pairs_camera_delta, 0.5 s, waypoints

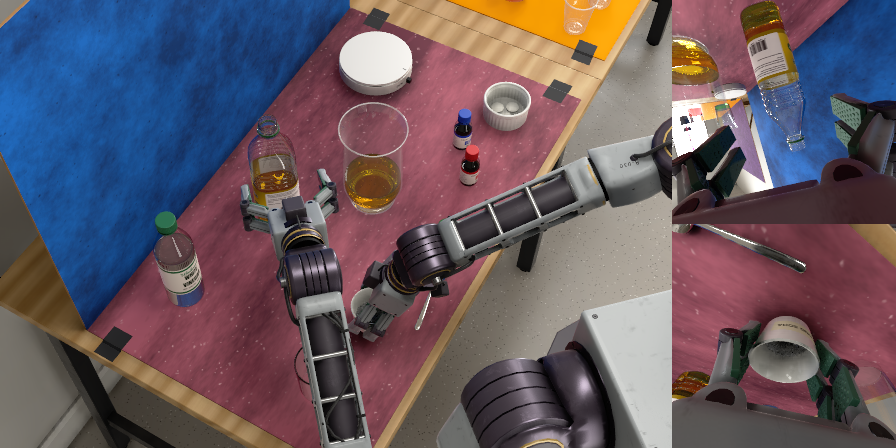R 58 145 1696, -33 43 84, -30 80 -53, 68. L -83 -55 1622, -22 -57 79, -97 21 -12, 112. Camera 1527, -3 -56 -83

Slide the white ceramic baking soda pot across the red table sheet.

R: position x=-2 y=+3 z=+5 rotation rx=+0.0 ry=-1.0 rz=-1.1 grip=-2 | L: position x=+0 y=+0 z=+0 rotation rx=-0.1 ry=-0.5 rz=+0.3
